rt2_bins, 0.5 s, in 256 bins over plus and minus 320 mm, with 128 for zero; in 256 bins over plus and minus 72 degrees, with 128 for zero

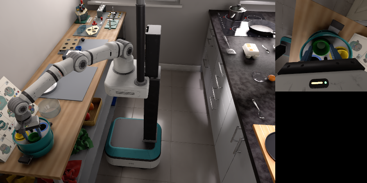R 443 652 143, -1 0 -100, 90 43 -1, 55. Base. Camera -191 1341 1106, 9 -75 -66, -99 -11 -1

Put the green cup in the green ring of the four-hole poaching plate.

0 128 128 127 128 128 128 105 128 128 128
